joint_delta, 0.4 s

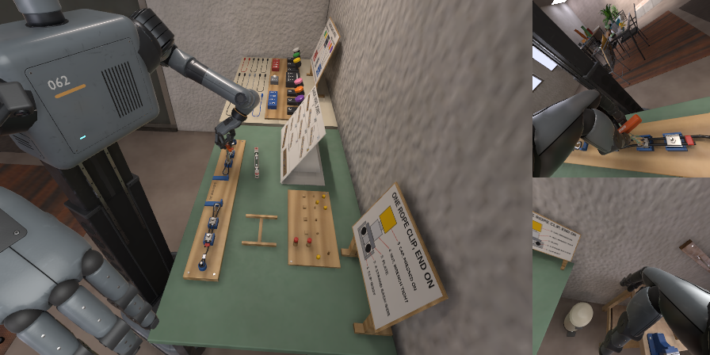R joints 26 50 8 138 55 -115 40, 476 -283 532, 0 0 -100, 100 0 0, 96, tips 17 -13 122, 29 106 123, 6 107 125, -18 107 121. L joints -54 47 17 122 78 -97 -134, 98 433 133, 1 0 -100, 63 78 0, 9, tips 16 -33 124, 25 -59 125, 6 -57 124, -14 -42 56. Torso joints 864. Base. Camera 671 -299 794, -34 65 -68, 88 47 2

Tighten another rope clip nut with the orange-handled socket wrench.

R499500500500500500500500 L506660325587293509263491t503479493i499513495m500507497r500500500 B500500500
